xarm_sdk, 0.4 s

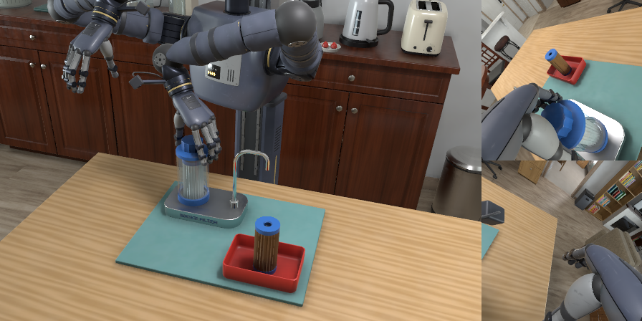R 509 -101 311, 0 0 -100, 100 0 0, 96, tips 15 -12 123, 21 106 124, 4 106 125, -13 107 122, -28 104 102. L 463 145 175, 0 0 -100, -27 -96 0, 94, tips 15 8 124, 21 -102 126, 4 -101 125, -13 -102 122, -27 -98 105. Camera 1268 780 760, -73 -45 -51, -54 84 3
right.set_servo_cartesian([509.4, -100.7, 310.6, -180.0, 0.0, 90.0])
right.set_gripper_position(850)
right.move_thumb(14.9, -12.0, 123.1)
right.move_index(21.1, 105.6, 124.2)
right.move_middle(3.9, 106.3, 125.3)
right.move_ring(-12.5, 106.7, 121.6)
right.move_little(-28.1, 104.3, 102.2)
left.set_servo_cartesian([462.7, 145.5, 175.2, 179.9, -0.1, -15.6])
left.set_gripper_position(837)
left.move_thumb(14.8, 8.0, 124.1)
left.move_index(21.2, -101.6, 125.6)
left.move_middle(3.6, -101.5, 125.4)
left.move_ring(-12.8, -102.2, 122.1)
left.move_little(-27.0, -98.3, 105.4)

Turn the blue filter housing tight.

right.set_servo_cartesian([509.4, -101.3, 310.4, -180.0, 0.0, 89.9])
left.set_servo_cartesian([463.1, 144.9, 174.6, 180.0, -0.1, -16.3])
left.set_gripper_position(686)
left.move_thumb(14.8, -3.0, 124.1)
left.move_index(21.2, -94.1, 125.6)
left.move_middle(3.6, -91.5, 125.4)
left.move_ring(-12.8, -93.2, 121.1)
left.move_little(-28.0, -88.3, 109.4)
